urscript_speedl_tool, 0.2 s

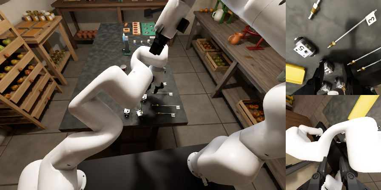R 55 245 433, -45 85 -29, 46 50 74, 30. L 62 578 528, -9 99 -11, 77 0 -64, 44. Camera 661, 0 77 63, 100 0 0

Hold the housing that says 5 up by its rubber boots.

speedl(in_tool([-0.124, 0.093, -0.001, -0.10, 0.09, -0.13]), a=5) # right
rq_move(170) # right
speedl(in_tool([0.005, -0.050, -0.014, -0.05, 0.06, -0.33]), a=5) # left
rq_move(130) # left
